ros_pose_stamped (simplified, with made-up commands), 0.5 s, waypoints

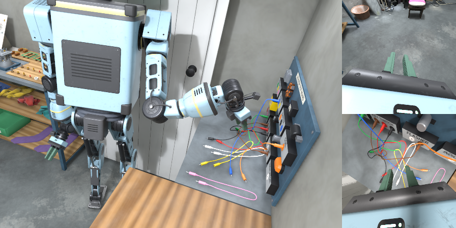R -201 -666 1002, 24 -45 -86, -87 -48 1, 33. L -119 326 504, -80 26 -55, 42 89 -19, 22. Base. Camera -1047 -377 1598, 82 2 -58, 10 -99 11
right_pose: {position: {x: -0.2008, y: -0.6658, z: 1.0022}, orientation: {x: 0.832, y: -0.489, z: 0.223, w: 0.138}}
right_gripper: {position: 0.0333}
left_pose: {position: {x: -0.1194, y: 0.3263, z: 0.5039}, orientation: {x: -0.236, y: -0.847, z: -0.018, w: 0.476}}
left_gripper: {position: 0.0220}
base: {forward: 0.0000, left: 0.0000, turn_left: 0.000}

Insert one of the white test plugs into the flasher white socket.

right_pose: {position: {x: -0.1695, y: -0.5938, z: 0.9606}, orientation: {x: 0.954, y: -0.149, z: 0.256, w: 0.042}}
left_pose: {position: {x: -0.1198, y: 0.3259, z: 0.5042}, orientation: {x: -0.236, y: -0.847, z: -0.018, w: 0.476}}
base: {forward: -0.0001, left: 0.0001, turn_left: 0.000}
